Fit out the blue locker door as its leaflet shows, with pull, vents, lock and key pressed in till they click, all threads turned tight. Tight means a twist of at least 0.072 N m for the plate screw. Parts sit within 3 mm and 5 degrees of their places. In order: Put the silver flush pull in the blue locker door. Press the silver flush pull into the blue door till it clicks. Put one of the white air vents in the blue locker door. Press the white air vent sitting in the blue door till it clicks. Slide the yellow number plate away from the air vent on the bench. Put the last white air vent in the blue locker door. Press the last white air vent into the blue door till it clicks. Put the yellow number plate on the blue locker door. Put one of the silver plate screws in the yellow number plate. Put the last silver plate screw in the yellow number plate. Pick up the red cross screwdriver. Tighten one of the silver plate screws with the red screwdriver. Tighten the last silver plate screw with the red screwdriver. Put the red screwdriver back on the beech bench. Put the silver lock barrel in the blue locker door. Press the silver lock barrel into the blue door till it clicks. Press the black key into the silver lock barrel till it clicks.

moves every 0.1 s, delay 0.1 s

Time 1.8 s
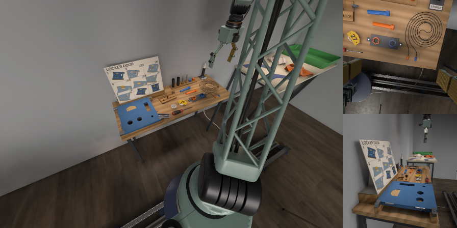C550 R594608462500600500588500547176e566469361

hold
B500504504
B500513516
B501526532
B502539546
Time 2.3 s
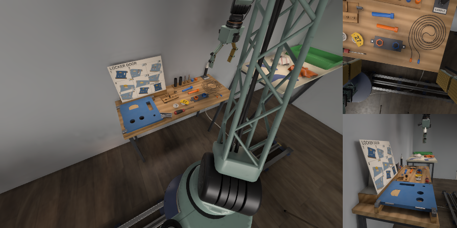C550 R594608462499600500588501547176e566469361

B503549557
B506556566
B509559570
B512559570
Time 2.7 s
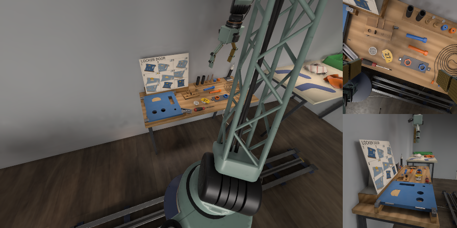C551 R594608462500600500588500547176e566469361

B514554566
B515547559
B515537549
B512526535
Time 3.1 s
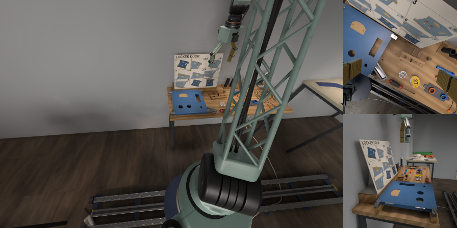C550 R594608462502600500588499547176e569469360

B506515520
hold
hold
hold
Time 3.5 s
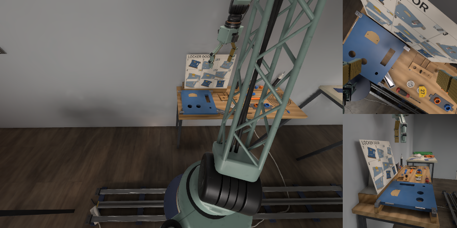C550 R593608462501600500588499547176e565469361

hold
hold
hold
hold
R503508493500498500460
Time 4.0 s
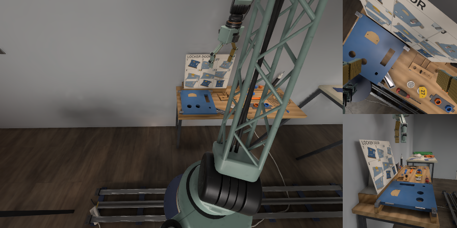C550 R594608462500600500588500547176e566469361

R506517485500495500460
R509526478500493500460
R510531473500491500460
R511535470500490500460
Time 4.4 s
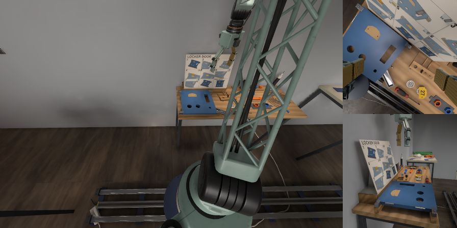C550 R597619453500600500583500556146e569468359

R512536468500490500460
R512537468500490500460
R513537468500490500460
R513537468499490500463
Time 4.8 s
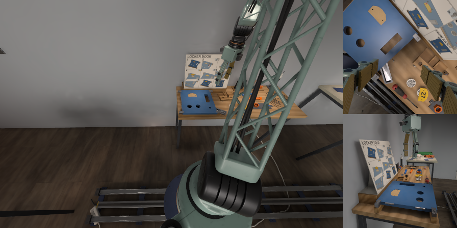C550 R602635439499600501573500568088e574469358

R512537468499490499500
R512537469499490499500
R512536469499490499500
R513536468499490500500
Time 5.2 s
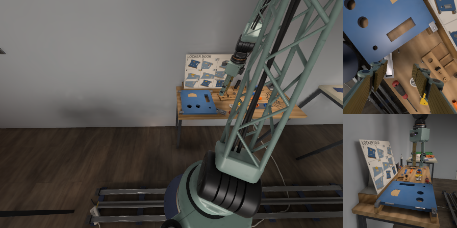C550 R608651425500600500562500579066e580472360

R512537468500490500500
R512535470500491499500
R510532473499491499500
R507527480499494499500
